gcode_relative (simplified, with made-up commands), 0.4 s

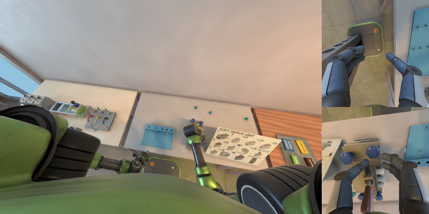R 334 -207 155, 0 0 -100, 0 100 0, 27, tips 0 -23 146, 12 22 147, -12 21 146. L 147 148 78, 0 0 -100, 97 -26 0, 48, tips 0 34 146, 12 -32 147, -12 -32 146. Base. Camera 96 12 1022, 50 8 -86, 16 -99 0

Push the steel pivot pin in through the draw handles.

T1 G91 G1 X10.1 Y0.2 Z-0.6 A0.0 B0.0 C0.0 S27.9
T1 M100 (thumb) 0.0 -1.1 0.6
T2 G91 G1 X0.0 Y0.0 Z0.0 A0.0 B0.0 C0.0 S48.8
